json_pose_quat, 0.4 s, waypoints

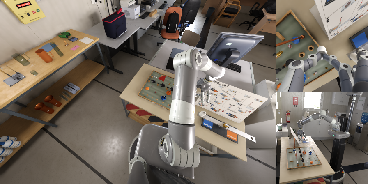R 599 -249 164, -3 -3 -100, -80 -60 5, 3, tips 0 -15 175, 30 111 168, 0 12 177, -30 116 165. Base. Camera 7 174 924, 52 14 -85, 25 -97 0
{"arm": {"position": [0.599, -0.249, 0.164], "rotation": [0.023, 0.894, -0.448, -0.008], "gripper": 0.003, "thumb": [0.000, -0.015, 0.175], "index": [0.030, 0.111, 0.168], "middle": [0.000, 0.012, 0.177], "ring": [-0.030, 0.116, 0.165]}, "base": [0.000, 0.000, 0.000]}

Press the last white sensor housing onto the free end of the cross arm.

{"arm": {"position": [0.546, -0.331, 0.182], "rotation": [0.025, 0.899, -0.438, -0.010], "gripper": 0.000, "thumb": [0.000, -0.005, 0.171], "index": [0.030, 0.105, 0.171], "middle": [0.000, -0.005, 0.170], "ring": [-0.030, 0.109, 0.169]}}
